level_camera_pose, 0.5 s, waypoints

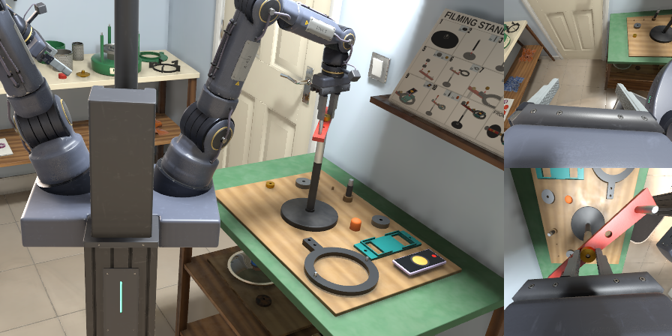R 273 585 1586, 0 100 0, -80 0 -60, 29. L -503 524 1652, 54 64 55, 57 20 -80, 110. Base. Camera 1717, 4 44 90, 99 -10 0
R568646646500600500420500440029 L374631663554564555557520420110 B500500500

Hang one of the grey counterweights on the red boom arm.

R568646647500600500420500440040
